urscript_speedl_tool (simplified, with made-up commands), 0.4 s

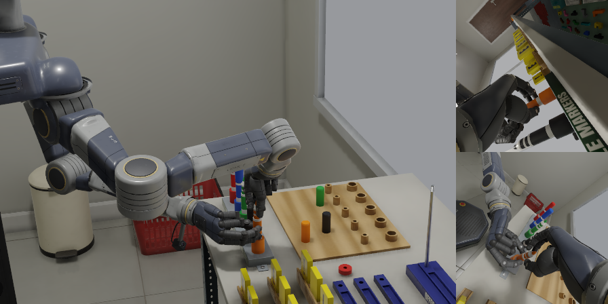R 35 782 1440, 0 100 0, -25 0 97, 19, tips 15 30 124, 24 64 125, 6 64 125, -10 40 66, -22 39 59. L 29 835 1441, 100 5 8, -8 0 100, 12, tips 15 -33 124, 24 -60 125, 6 -60 125, -10 -43 55, -22 -42 51. Base. Camera 905, -2 41 91, 100 4 0

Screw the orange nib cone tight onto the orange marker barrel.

right: speedl(in_tool([-0.003, 0.003, 0.001, 0.00, -0.02, -2.03]), a=5)
right: rq_move(204)
right: set_thumb([0.000, 0.000, 0.000])
right: set_index([0.000, 0.000, 0.000])
right: set_middle([0.000, 0.000, 0.000])
right: set_ring([0.000, 0.000, 0.000])
right: set_little([0.000, 0.000, 0.000])
left: speedl(in_tool([0.000, 0.000, 0.000, 0.00, 0.00, 0.00]), a=5)
left: rq_move(254)
left: set_thumb([0.000, 0.000, 0.000])
left: set_index([0.000, 0.000, 0.000])
left: set_middle([0.000, 0.000, 0.000])
left: set_ring([0.000, 0.000, 0.000])
left: set_little([0.000, 0.000, 0.000])
set_base([0.000, 0.000, 0.000])
